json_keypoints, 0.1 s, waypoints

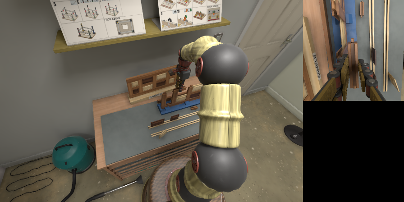R 560 -252 285, 0 -4 -100, -100 6 0, 17. Camera 47 162 947, 57 -22 -79, -36 -93 0
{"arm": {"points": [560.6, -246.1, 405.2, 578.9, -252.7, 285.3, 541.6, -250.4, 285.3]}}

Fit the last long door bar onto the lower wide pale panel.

{"arm": {"points": [583.8, -288.6, 404.8, 598.0, -296.2, 285.0, 568.9, -294.1, 285.0]}}
